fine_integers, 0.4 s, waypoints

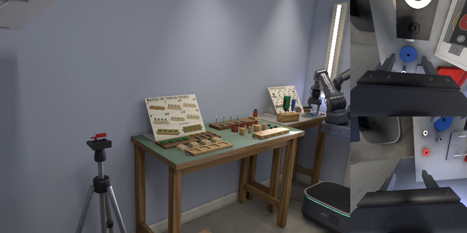R 319 -331 112, 0 0 -100, 100 0 0, 72. L 439 -199 37, 0 0 -100, 100 0 0, 72. Base. Camera -902 2296 548, 81 -54 -23, -55 -84 2
31944,-33112,11196,-22152,-22207,-12,7221,43930,-19885,3741,22166,22253,-45,7176,0,0,0

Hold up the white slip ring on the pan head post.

31932,-33116,11199,-22158,-22213,-1,7221,43831,-17421,12904,22061,22362,-50,7176,14,-13,2
